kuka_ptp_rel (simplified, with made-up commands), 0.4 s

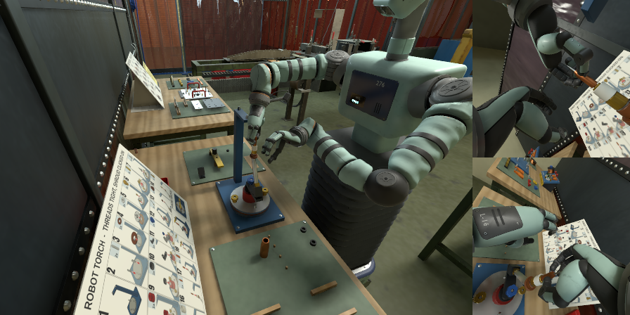R joints 81 36 -59 92 92 -83 47, 523 12 286, -1 -5 -100, 67 74 -5, 7, tips 15 25 90, 15 54 92, 6 37 62. L joints 56 26 -67 111 24 -152 144, 515 97 283, 75 37 -55, -49 -24 -84, 35, tips 13 -16 105, 20 -63 105, 5 -63 105. Torso joints 286. Base. Camera 781 569 624, -28 -79 -55, -95 32 1

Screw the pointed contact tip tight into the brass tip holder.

R: PTP_REL {A1 0.21, A2 -7.68, A3 7.08, A4 -21.59, A5 31.36, A6 -13.46, A7 -55.93}
R: GRIP(6.8)
L: PTP_REL {A1 -0.01, A2 -0.04, A3 0.01, A4 0.01, A5 -0.01, A6 -0.06, A7 -0.01}
